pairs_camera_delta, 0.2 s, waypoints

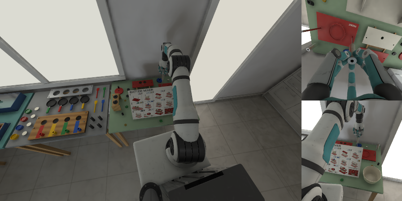R 125 -271 1059, 1 55 84, -85 -44 30, 17, tips 0 -15 146, 16 -5 147, 11 14 146, -10 14 147, -15 -5 147. Base. Camera 1794, 0 -56 -83

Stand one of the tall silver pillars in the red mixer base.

position x=+0 y=+4 z=+5 grip=-15 thumb thumb_x=+0 thumb_y=+12 thumb_z=-7 index index_x=-18 index_y=+9 index_z=-12 middle middle_x=-10 middle_y=-16 middle_z=-11 ring ring_x=+14 ring_y=-14 ring_z=-12 little little_x=+18 little_y=+2 little_z=-10
